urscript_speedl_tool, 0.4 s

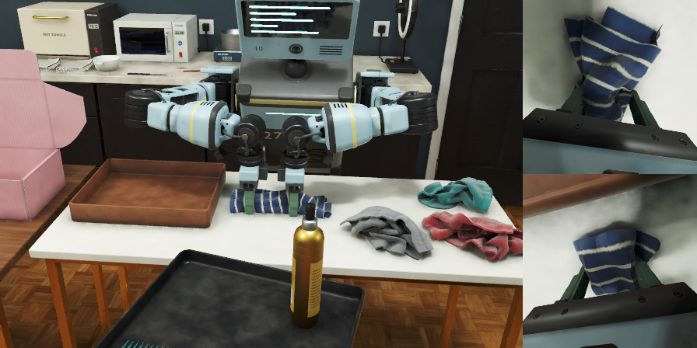R -24 664 1222, 1 100 1, 8 -1 100, 67. L 92 663 1211, 1 100 2, -7 2 -100, 65. Base. Camera 1477, 0 43 90, 100 -1 0

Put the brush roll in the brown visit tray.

speedl(in_tool([0.001, 0.001, 0.001, 0.00, 0.00, 0.00]), a=5) # right
rq_move(115) # right
speedl(in_tool([0.000, 0.001, 0.000, 0.00, 0.00, 0.00]), a=5) # left
rq_move(115) # left
set_base([0.000, 0.000, 0.000])
